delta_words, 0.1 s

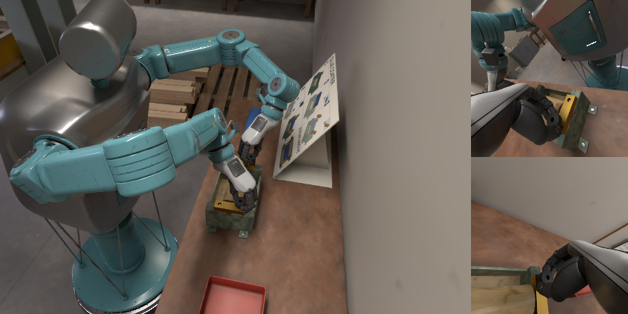R 28 651 528, 0 100 0, 66 1 -75, 21, tips 16 28 124, 23 63 125, 6 64 125. L 62 650 699, 0 100 1, 66 -1 75, 21, tips 14 -28 124, 24 -65 124, 6 -65 124. Base. Camera 767, 1 68 73, 100 -2 0

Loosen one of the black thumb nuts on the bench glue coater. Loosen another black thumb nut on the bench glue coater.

R near 2 ccw 28 close 15t501522493i499492498m500491497 L left 2 up 1 near 2 ccw 29 close 15t504478493i499508498m500508497
